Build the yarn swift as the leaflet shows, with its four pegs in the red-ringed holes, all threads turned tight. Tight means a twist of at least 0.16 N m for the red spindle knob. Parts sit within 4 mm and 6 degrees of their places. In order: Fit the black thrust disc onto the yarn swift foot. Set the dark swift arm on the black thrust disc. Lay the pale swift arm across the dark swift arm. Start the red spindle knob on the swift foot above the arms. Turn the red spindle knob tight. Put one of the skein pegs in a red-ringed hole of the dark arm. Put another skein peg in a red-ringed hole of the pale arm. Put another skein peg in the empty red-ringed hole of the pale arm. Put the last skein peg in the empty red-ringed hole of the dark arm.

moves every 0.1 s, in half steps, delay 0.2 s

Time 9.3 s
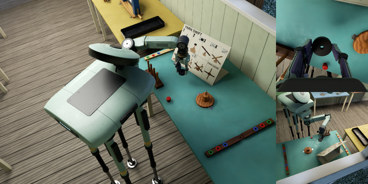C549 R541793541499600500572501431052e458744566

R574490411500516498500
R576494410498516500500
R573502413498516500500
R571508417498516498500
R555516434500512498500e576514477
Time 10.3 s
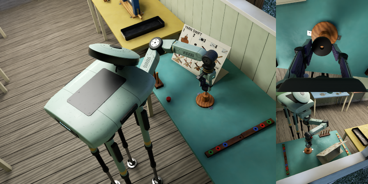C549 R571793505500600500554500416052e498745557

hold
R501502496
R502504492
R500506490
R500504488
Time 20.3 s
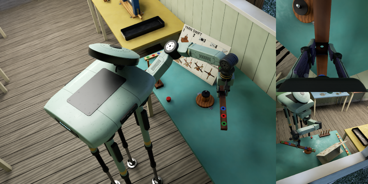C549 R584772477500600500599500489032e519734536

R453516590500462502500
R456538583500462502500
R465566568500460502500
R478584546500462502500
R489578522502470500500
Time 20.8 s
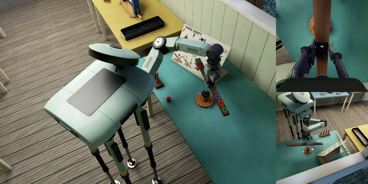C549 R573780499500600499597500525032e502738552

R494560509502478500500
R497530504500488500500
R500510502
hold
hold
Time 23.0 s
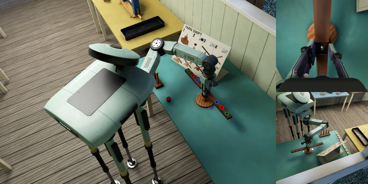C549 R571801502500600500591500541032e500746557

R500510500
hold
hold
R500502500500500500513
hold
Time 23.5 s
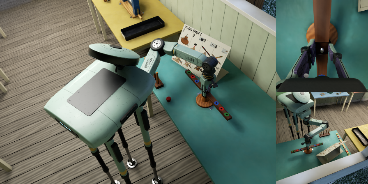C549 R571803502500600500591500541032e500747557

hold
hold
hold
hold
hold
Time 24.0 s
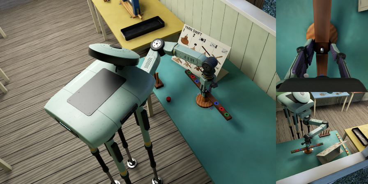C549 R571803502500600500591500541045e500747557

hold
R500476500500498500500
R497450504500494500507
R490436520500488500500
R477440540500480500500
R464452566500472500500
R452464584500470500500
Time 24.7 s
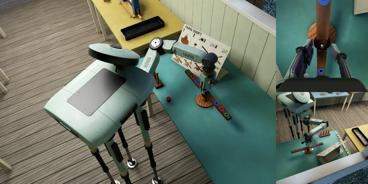C549 R570793505500600500588500547052e495742557

R444476593500468500500
R442484592500468500500
R442490592500468502500
R439492596502468502500
R440496594502468502500
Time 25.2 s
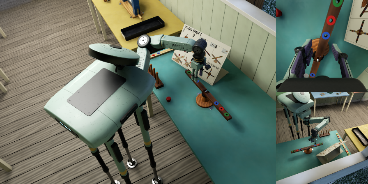C549 R557786527501600500571500570052e472740563

R439498596500468500500
R442500594500468500500
R444502593502468502500
R444504593502468502500
R443504596500468500500
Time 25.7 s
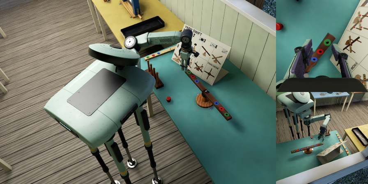C549 R541785552501600500548500588052e451742565

R445506597500470500500
R447508599502468500500
R449508596502468500500
R449510600502468500500
R453512598500468502500
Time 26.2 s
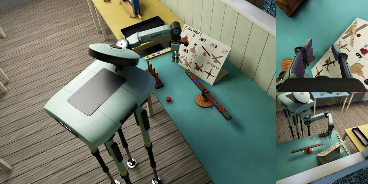C549 R527786578501600500521500598052e438745563

R456514603502468502500
R460518602502468500500
R465520601502468500500
R471524602502468500500
R477530601502470500500
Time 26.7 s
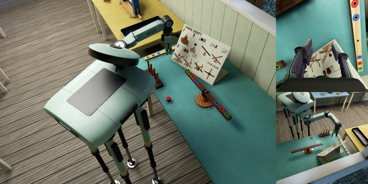C549 R515790605500600499491501600052e437748564

R484538597502470500500
R490542588502472500500
R499546571502480500500
R505548556504488499500
R507552542504494499500
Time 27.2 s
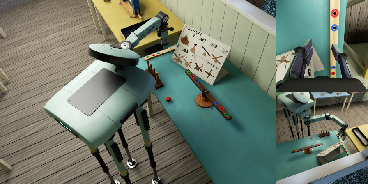C549 R509799629500600499465501594052e447754568

R510556533502498500500
R510558520
R506550511
R501530504
R502510500
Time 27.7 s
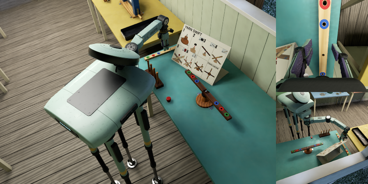C549 R511813638500600499461500592052e453761570

hold
hold
R505514505
R510528510500502500500
R511538508
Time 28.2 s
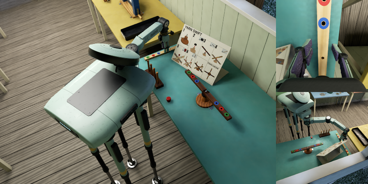C549 R511816639500600500461500592052e453762571

R505536503
R500520500
R500508500
hold
R500500500500500500467
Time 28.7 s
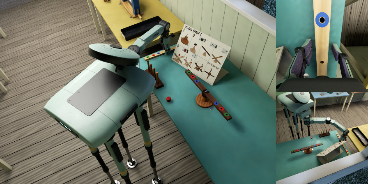C549 R513823640500600500462500593052e454766571

hold
hold
hold
hold
hold
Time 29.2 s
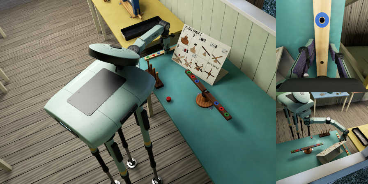C549 R513823640500600500462500593032e454766571

hold
hold
hold
hold
R500472500
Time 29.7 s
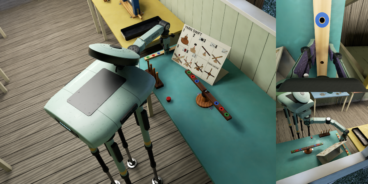C549 R513823640500600500462500593032e454766571

R498440502
R491406504
R482392508
R473386511
R467388510
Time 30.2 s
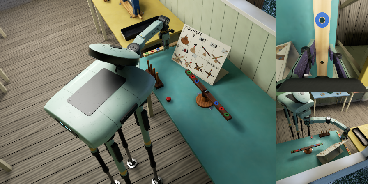C549 R511806641500600500462500593031e456758570

R464392507502498500500
R458388504
R455392493500498500500
R455396482
R454400468500498500500
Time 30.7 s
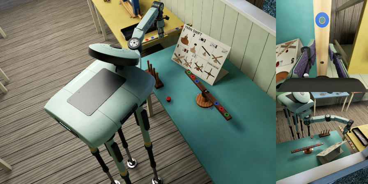C549 R501778642500600500461500592031e460745566

R454406454
R461418435500498500500
R469430416
R482448402498498500500
R492462392
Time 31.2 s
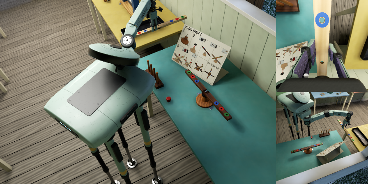C549 R490755628500600501460499592031e446732559

R505478389
R514488384
R524498386496498499500e450510484
R530504384e462526498
R536510387e473524503
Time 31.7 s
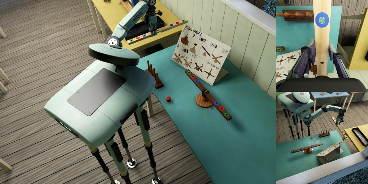C549 R491749599500600501459499591031e427728550

R541512390e484512499
R545516393e493508503
R548520396498500498500e502502502
R554522397e512506511
R556524397e524502513
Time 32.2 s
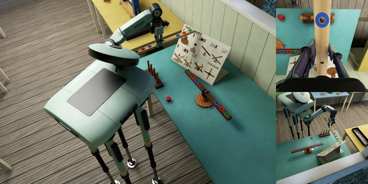C549 R502753571500600501459499591031e423730550

R560526400e531490508
R564528401
R565528403e552492517
R564530407e567510532
R568532410e584520540
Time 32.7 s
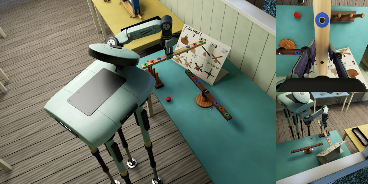C549 R517759545499600501458499591031e432728552

R571534413e596524540
R573536413e602520531
R573538415e606518522
R574540417e610518513
R576542420e615524508
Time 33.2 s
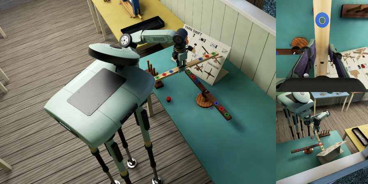C549 R535768522499600501458499591031e457732560

R577546426e612528501
R576552430e604520491
R575564434e595520487
R567570444e591544493
R546568465e566552499
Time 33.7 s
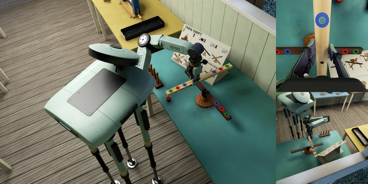C549 R554782503499600501458499591031e486737559

R526558481
R509534494
R502512498
hold
hold
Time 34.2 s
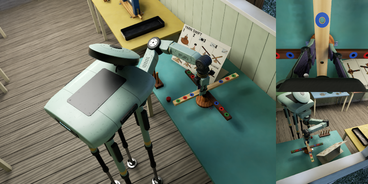C549 R561794497500600500459500591031e495744558

R500500500
hold
R500504500
R500508500
R500510500
R500510500
R500510500
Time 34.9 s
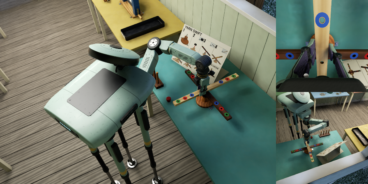C549 R561795497500600500459500591031e495745559

R500510500
R500510500
R500510500
R500510500
R500512500
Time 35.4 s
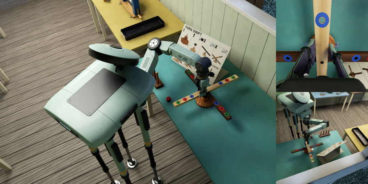C549 R561798497500600500459500591031e496746559

R500512500
R500510500
R500510500
R500510500
R500510500
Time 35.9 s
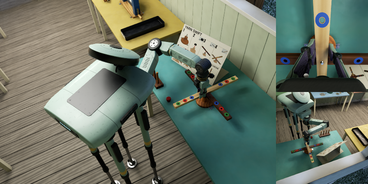C549 R561801497500600500459500591031e496748559

hold
hold
R500504500500500500513
hold
hold
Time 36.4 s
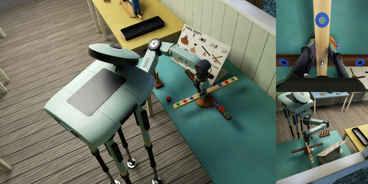C549 R561803497500600500459500591032e496748560

hold
hold
hold
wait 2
R500478500500498500500
R498456502500496500509
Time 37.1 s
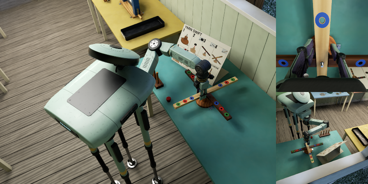C549 R561803497500600500459500591045e496748560

R488450510500492500500
R477462524500488502500
R460478543500482500500
R445494558500478500500e422506529
R436508564500476500500e412516531
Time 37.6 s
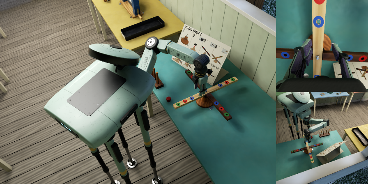C549 R556793502500600500450500587054e488744561

R438518563500476502500
R451522549500480502500
R469522532500486502500
R485514515
R495506505
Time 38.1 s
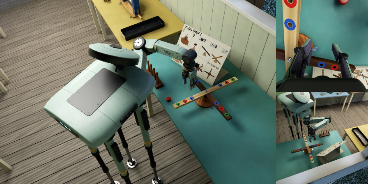C549 R543797516500600500435500576054e469748567

R500500500500500500500
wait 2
B498497504
B494491511
B489483520
B485476528
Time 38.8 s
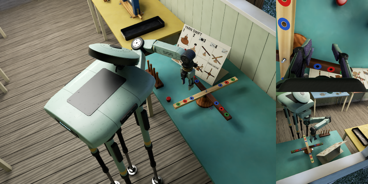C549 R542798517500600500434500575054e466748566

R500500498 B481471534
B478466540
B476462545
B475459548
B474457550
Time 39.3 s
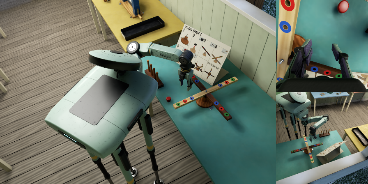C549 R538798514500600500425500567054e456748553

B474457550
B475458550
B475459549
B477462545
B479466541
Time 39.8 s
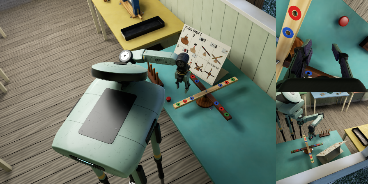C549 R532798509500600500415500552054e445748532

B482471535
B485476528
B489483520
B493490513
hold
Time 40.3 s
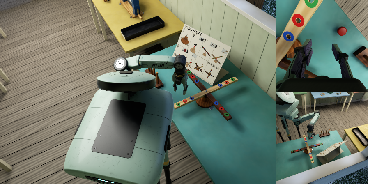C549 R529798505500600500409500540054e440748518

hold
hold
hold
hold
R475514503500490500500
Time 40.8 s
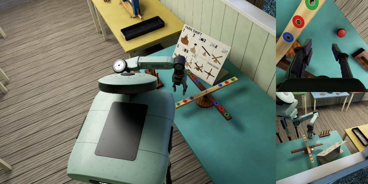C549 R528798505500600500408500539054e439748517

R447530507500478500500
R422544510500468500500
R414552511500464500500
R427550509500468500500
R452540506500476500500
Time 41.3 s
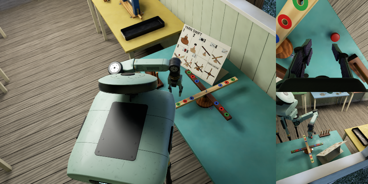C549 R516805506500600500403500523054e424752511

R477524503
R492508500500496502500
hold
hold
R508520502
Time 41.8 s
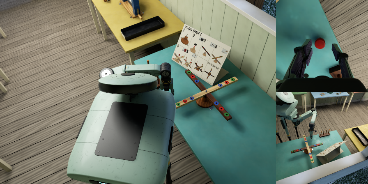C549 R507812507500600500400500508054e417754507

R514540503e511522517
R510548500
R504542499
R500524500
hold
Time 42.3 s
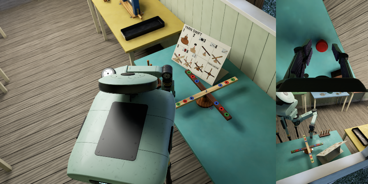C549 R509820508500600500400500508054e419758510

hold
R500500498500500500467
hold
R500500500
hold
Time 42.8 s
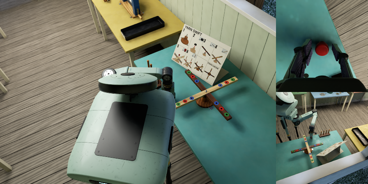C549 R509822508500600500400500508051e419759510

hold
hold
hold
hold
hold
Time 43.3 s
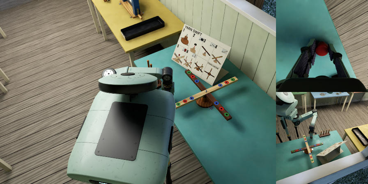C549 R509822508500600500400500508032e419759510

hold
R500474500500496500500
R504446499500490500500
R518424500500480500500
R537416498500470500500
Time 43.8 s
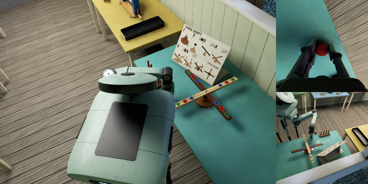C549 R509818508500600500400500506031e419756509

R558422496500466500500
R577434496500464500500e577450524
R591448494500464500500e594478540
R597460494500464500500e602490540
R600470492500464498500e606504539
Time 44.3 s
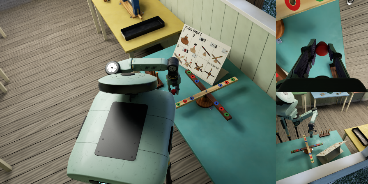C549 R523799507500600500402500478031e436743514

R600474492500464498500e603494526
R604478493500466498500e606478512
R604480493500466498500e609488508
R602486493502466498500e604506509
R593492495500466498500e594504501
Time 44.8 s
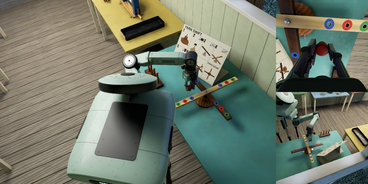C549 R550791505499600500414499448031e465741520

R575502495500472498500
R550508496500482498500
R525508499502492498500
hold
hold
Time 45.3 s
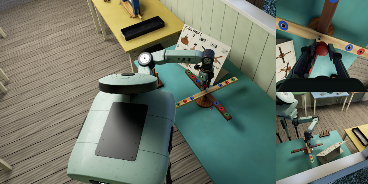C549 R569791503500600500429500430031e481741520

hold
hold
R500502500
R502504498
R505506495
R507506495
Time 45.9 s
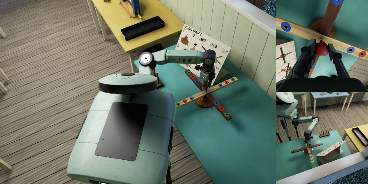C549 R570791503500600500429500429031e481741520

R507508495
R507508495
R503510496
R500512500
R500512502
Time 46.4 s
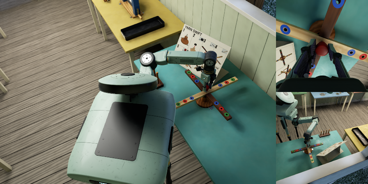C549 R571793502500600500429500429031e483742520

R500512500
hold
hold
R498502500498506500500
R498502500500538500500
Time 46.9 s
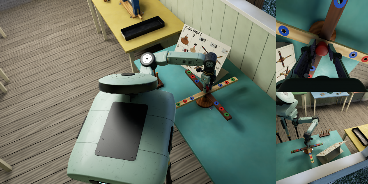C549 R571795502500600501429501429031e483742520

R498504500500572502500
R498504500500592502500
R498502500500596500500
R498502500500596502500
R500502500500596502500
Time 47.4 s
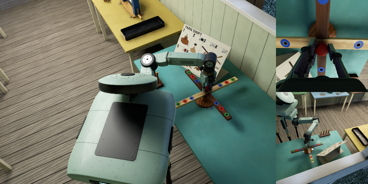C549 R571795502501600500403501474031e484747522

R500502500500598500500
R500502500500596500500
R500504500500596502500
R500502500500598500500
R500502500502598500500
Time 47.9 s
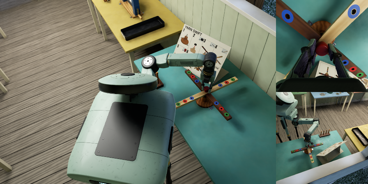C549 R571795502501600500417501555031e485753523

R500502500502598500500
R500502500502596500500
R500502498502598500500
R500502498502596500500
R500502498502596500500
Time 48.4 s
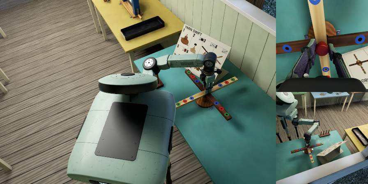C549 R571795502501600500489500599031e486758524

R500504498502596500500
R500502498502598500500
R500502498502598500500
R500502498502596500500
R500502498500598500500
